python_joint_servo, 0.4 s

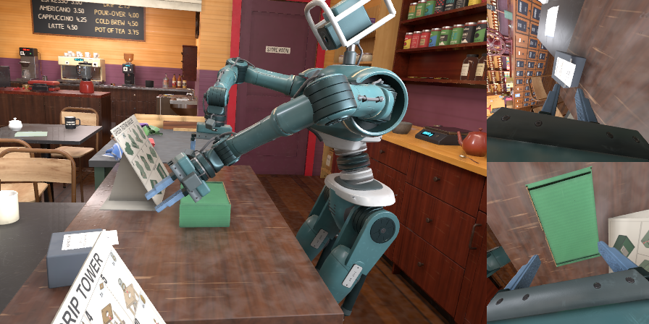R joints 104 20 -110 99 96 -73 -12, 447 -50 174, 7 -2 -100, 100 -3 7, 110. L joints 97 48 -124 104 22 -55 14, 604 283 155, 81 16 -57, -56 -12 -82, 30. Torso joints 429. Base. Camera 551 1128 462, -17 -96 -24, -98 16 6
right.servo_j([1.807, 0.356, -1.926, 1.733, 1.682, -1.275, -0.214])
right.gripper.move(0.110)
left.servo_j([1.697, 0.845, -2.171, 1.810, 0.377, -0.964, 0.248])
left.gripper.move(0.030)
torso.move(0.429)
base.move(0.000, 0.000, 0.000)

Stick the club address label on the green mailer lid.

right.servo_j([1.806, 0.354, -1.927, 1.730, 1.681, -1.275, -0.215])
left.servo_j([1.498, 0.784, -2.140, 1.671, 0.000, -1.014, 0.481])
